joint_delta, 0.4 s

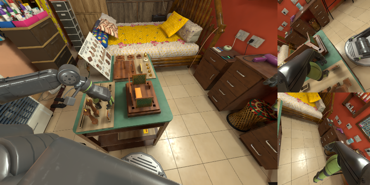R joints 101 72 -66 123 -102 101 -119, 408 -320 1119, 0 0 -100, 96 -26 0, 96, tips 15 -12 123, 21 106 124, 4 106 125, -13 107 122, -28 104 102. L joints 113 92 -119 135 96 -62 -23, 294 284 913, -9 16 -98, -44 88 18, 22, tips 15 -28 125, 23 -66 126, 6 -65 125, -10 -40 67, -21 -39 60. Torso joints 389. Base. Head 18 50. Camera 93 24 1354, 61 20 -77, 31 -95 0

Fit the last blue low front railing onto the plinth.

L424482452484427595488499t500500499i500500500m500500500r499500499l500500500 B500500500
